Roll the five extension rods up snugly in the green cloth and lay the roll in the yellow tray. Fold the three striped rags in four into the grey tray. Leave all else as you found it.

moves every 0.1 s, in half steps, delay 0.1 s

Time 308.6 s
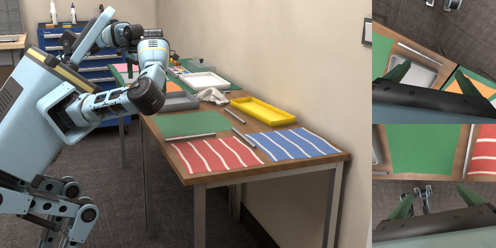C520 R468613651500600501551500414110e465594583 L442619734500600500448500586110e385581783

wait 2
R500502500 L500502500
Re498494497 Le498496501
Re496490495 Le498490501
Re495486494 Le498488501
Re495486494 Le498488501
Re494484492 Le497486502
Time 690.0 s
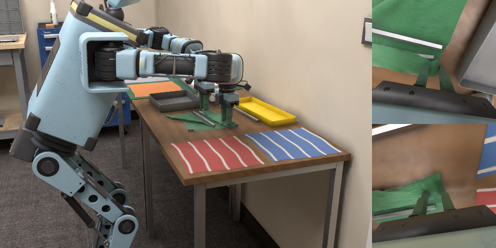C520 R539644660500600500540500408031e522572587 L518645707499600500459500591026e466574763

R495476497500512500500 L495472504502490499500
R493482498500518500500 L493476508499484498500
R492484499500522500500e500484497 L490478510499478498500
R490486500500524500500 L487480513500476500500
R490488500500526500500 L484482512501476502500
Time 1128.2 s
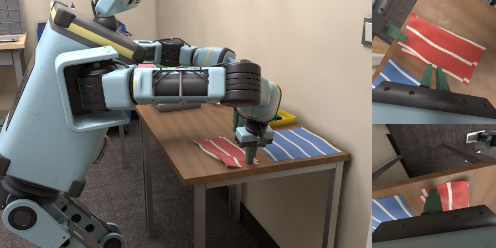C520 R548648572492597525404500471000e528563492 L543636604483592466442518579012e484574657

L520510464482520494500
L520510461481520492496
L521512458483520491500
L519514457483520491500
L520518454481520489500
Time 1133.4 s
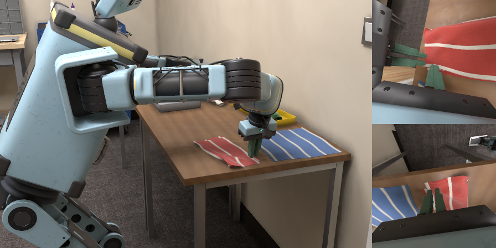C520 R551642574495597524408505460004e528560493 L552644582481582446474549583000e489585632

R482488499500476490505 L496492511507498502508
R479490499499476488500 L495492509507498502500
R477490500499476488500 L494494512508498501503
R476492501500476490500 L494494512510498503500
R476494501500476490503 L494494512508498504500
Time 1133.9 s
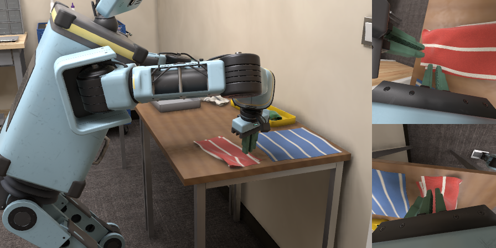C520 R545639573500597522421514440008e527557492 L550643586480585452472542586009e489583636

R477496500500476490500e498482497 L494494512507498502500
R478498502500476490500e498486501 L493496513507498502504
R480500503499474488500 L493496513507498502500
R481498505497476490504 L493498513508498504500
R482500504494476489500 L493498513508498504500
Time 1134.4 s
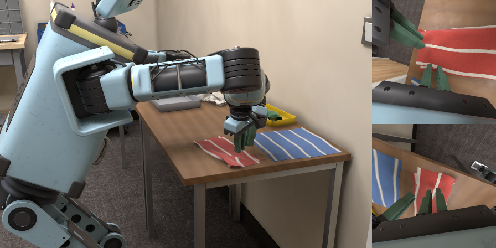C520 R540638574505597522438520424015e527554492 L549641589479588457469536588013e489581640

R482502504494476489500 L494498512507498502504
R481502505494476489500 L494498512508496501500
R482500506493478488504 L494498512508498501500
R483500508493478488500 L493500511508498504500
R483500508494476489503 L493500511508498504504
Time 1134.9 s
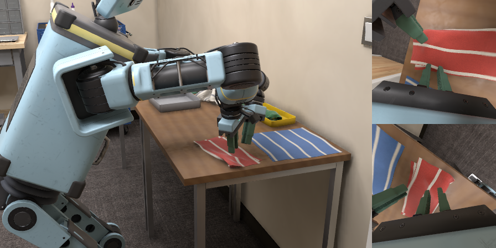C520 R535638575511598518458521412019e527551496 L547641592478590463466528590017e489579642

R482502509494476489500 L493500511508498504500
R482502509493478488500 L493500511507498502500
R483502511493476488500e498482530 L494502512507498502500
R486500511494476489504e497482528 L494502512508498504503
R486500514494478489500e498490530 L495500509508498504500
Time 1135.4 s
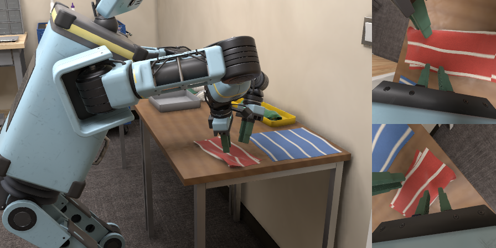C520 R530638578518597516481519404026e526548502 L545641595476592469464521591024e489578643

R486502514494478489500 L493502508508498504500
R490500516493476488500 L495498509507498502500
R488504514493476488503 L491504512508498504504
R488502517494476489500 L493502511508498504500
R489502519494476492500 L495502509507498502500
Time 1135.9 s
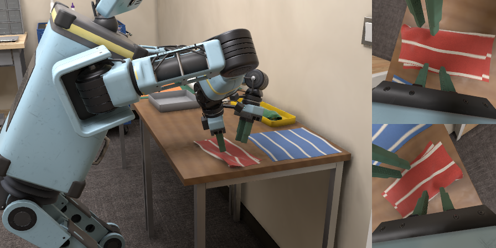C520 R527638582525596515504514401029e526547510 L543641598473593476461513591028e489577643

R490504520492476493500 L495502509507498502500
R490506520492476493503 L493502511508498504504
R490508523494476492500 L492504509508498504500
R490508523494476492500 L493504508507498502500
R490506523494478492500 L495504509507498502500
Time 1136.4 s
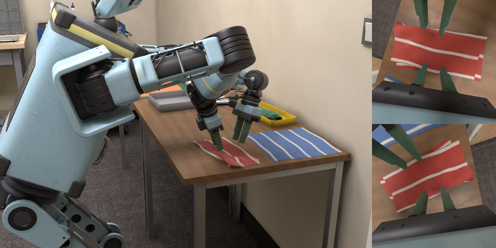C520 R524640588529595514527506404032e525547518 L542642600471594481459505591032e489576643

R492506522494480492500 L496504508507498502500
R495506517495484494500 L497502505504498502500
R496504511498488497503 L497502502504498502503
R498502507
hold
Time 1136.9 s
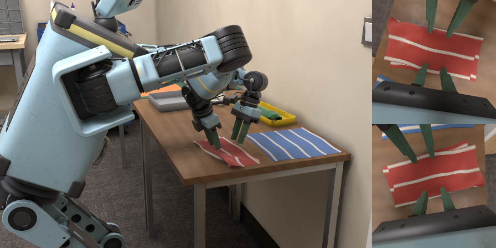C520 R522641592531594515542500409035e524547523 L541643602469594485458500591035e489576642

hold
hold
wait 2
R503510500498498501500 L499510498
R503520500 L496520498
R503526500 L495526497
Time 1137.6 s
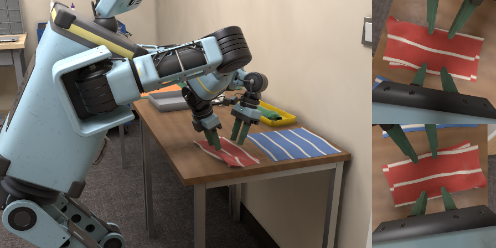C520 R522644592531594515543500409035e524549523 L540645601469594486458500591035e489577642

R504522502499498498500e500510510 L498524497500498500500
R503514500e497504512 L499514498
L500504500
R500500500500500500497
R500500500500500500509
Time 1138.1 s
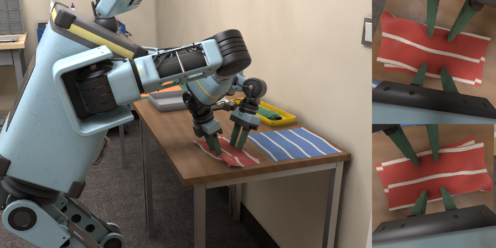C520 R523647593531594514543499410033e524550525 L540648601470594485457500590035e489579642

hold
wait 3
L500502500
R500504500 L500504500
R500506500 L500506500
R500506500 L500508500
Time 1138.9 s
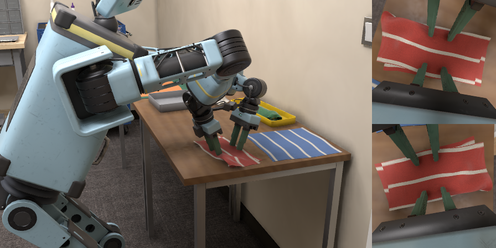C520 R523647592531594514543499410034e524550525 L540648601470594485457500590035e489579642

R500506500 L500508500500500500497
R500508500 L500510500
hold
hold
hold
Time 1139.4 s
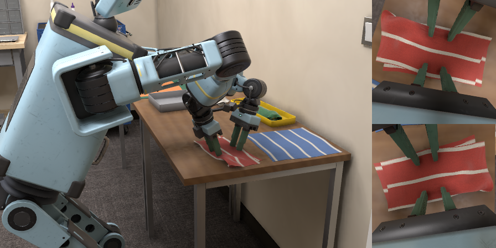C520 R523648592531594515543500410034e524551525 L540649601470594485457500590032e489580641

hold
L500508500498500501503
R500506500501500502500
hold
L500508500500500500497
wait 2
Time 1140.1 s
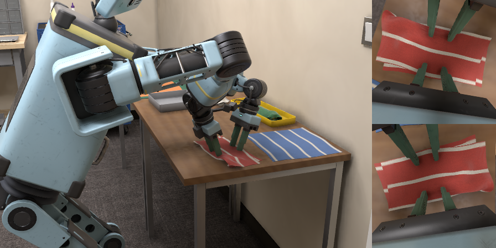C520 R523648592531594515543500410034e524551525 L540649601469594485457500590032e489580641

hold
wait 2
R500506500501500502490 L500508500500500500492
R500506500501500502490
L499508498
hold
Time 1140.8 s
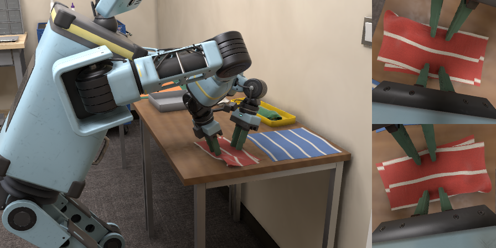C520 R523648592531594516543501410025e524551524 L540649601469594485457500590025e489580641

R500506500498500501490 L499508498500502500490
R500508500498500501490 L499508498500502500490
L500508500500500500500
R502506499
R502506499500500500494 L498508501500500500492
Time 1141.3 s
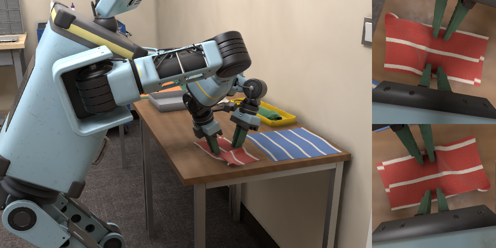C520 R523648592531594515543500410015e524551525 L540649601469594485457500590016e489580641

L498508501500500500492
hold
hold
R500506500501500502495 L500508500500500500495
hold
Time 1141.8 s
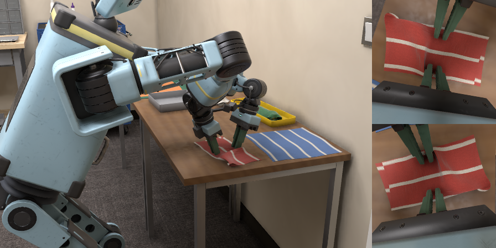C520 R523648592531594515543501410000e524551524 L540649601470594485457500590009e489580641

hold
R500508500498500501500
hold
R500506500
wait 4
R500508500
hold
hold
R500506500
hold
hold
hold
R500508500
hold
hold
R500506500
hold
hold
hold
R500508500
hold
hold
R500506500
hold
hold
hold
R500508500
hold
hold
R500506500
hold
hold
hold
R500508500
hold
hold
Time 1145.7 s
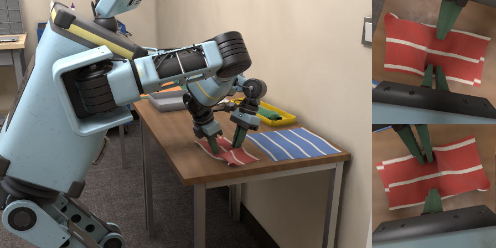C520 R523648592531594515543500410000e524551524 L540649601470594485457500590009e489580641

R500506500
hold
hold
hold
R500508500
hold
hold
R500506500
hold
hold
hold
R500508500
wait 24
R500506500 L500506500498500501510
R500502500500500500508 L500504500498500501513
R500500500 L500502500
R500496500500500500516 L498498501
R500488500 L500490500
R497480500500500500510 L503482500
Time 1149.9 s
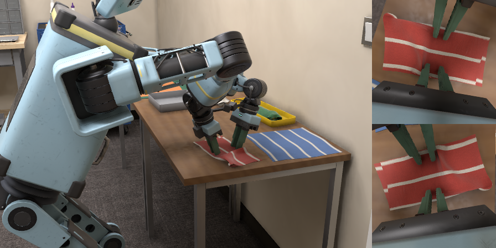C520 R523647592531594515543500410016e524550524 L540648601469594485457501590022e489579642

R494474499 L506474501
R493474498 L507472502500500500503
R496482498 L504482502
L500494500
hold
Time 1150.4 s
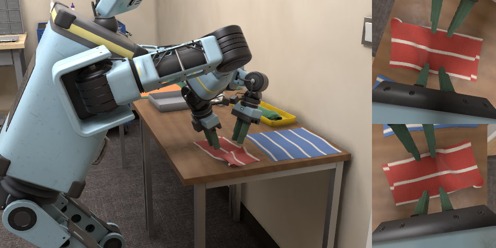C520 R522641592531594515543500410026e524547523 L541643601469594485457501590025e489577642

hold
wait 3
R501498492501504502500 L500500500502500499503
R501494482502508503500 L500496500502500499507
R504488469504514505500 L498492501503500498500
R505484461507518505500 L498490501502500496507
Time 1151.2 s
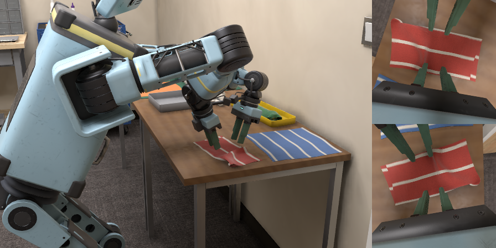C520 R522640588530594515538503407026e525546519 L541642601470594486457500590032e489576643

R507480454508520507500 L498490501502500496500
R509480453508522507500 L496492501503500495506
R510482454509524508500e498484446 L494494499503500495500
R509484457507524509503e498490446 L497496500502500496503
R509486460506524508500e498494448 L497496500502498496500
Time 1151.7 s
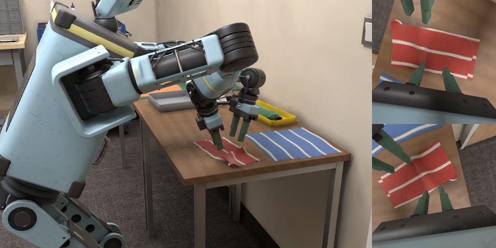C520 R525635576526595516518512402029e525543503 L540640602474596488457500590048e488573646

R509488463506524508500 L496498498503500495504
R511490466506524508500 L496500498503500495500
R512488467505524509500 L497500500502500493503
R512490467505524509500 L496502498501500494500
R515490470505524509500 L496500498502500496503
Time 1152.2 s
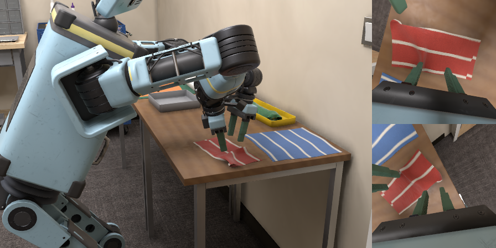C520 R528632567522596516494518402029e524543491 L539640601480597490457500590055e488572649

R516492472505522509500 L495500497503500495500
R519492472505522509500 L495500497503500495503
R520492474505524509500 L495500497502500496500
R520492477503524510500 L496500498501500494500
R521494478503524510500e493498478 L493502498502500493500
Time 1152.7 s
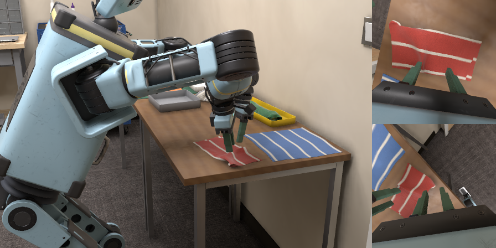C520 R533630560517597516472520406029e522544481 L538640600484598493457500590061e487571652

R522494480505524509503 L492502496503500495500
R522494483505524509500 L492500493503500495500
R520494484505524509500 L491502495502500496504
R520496487505524509500 L491504495501500494500
R521496488505524509500 L492504496501500494505
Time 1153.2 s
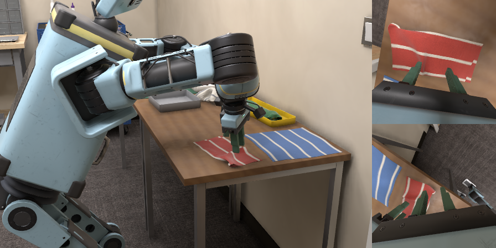C520 R538628555512598517450521416032e521545476 L535640599489599495457500590065e486570654

R521496491505524509500 L491504495503500495500
R521496491502524509500 L491504495503500495500
R519498492500524510500 L491504495503500495500
R521498494499524508500 L492504496501500494503
R523498497499524508500 L492506496501500494500
